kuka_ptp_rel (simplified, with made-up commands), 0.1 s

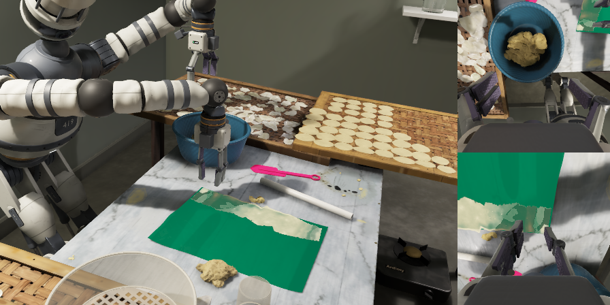R joints 124 -6 78 41 104 88 -43, 541 15 794, 2 -1 -100, -100 0 -2, 40. L joints 155 46 79 96 -61 -105 51, 402 227 974, 0 0 -100, 0 -100 0, 120. Torso joints 361. Camera 915 -886 1369, -30 83 -46, 92 37 7

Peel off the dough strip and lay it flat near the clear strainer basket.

R: PTP_REL {A1 0.04, A2 -0.10, A3 0.00, A4 -0.32, A5 0.13, A6 0.33, A7 0.25}
